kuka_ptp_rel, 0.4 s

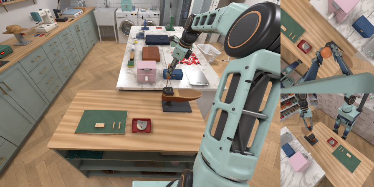R joints 26 34 26 76 -2 63 -62, 635 -36 344, 19 19 -96, 84 -53 6, 32. Torso joints 445. Base. Camera 0 137 765, 72 1 -69, 2 -100 0

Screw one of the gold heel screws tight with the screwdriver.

PTP_REL {A1 -4.43, A2 -4.23, A3 -5.68, A4 5.67, A5 0.89, A6 -6.51, A7 21.57}
GRIP(0.0)
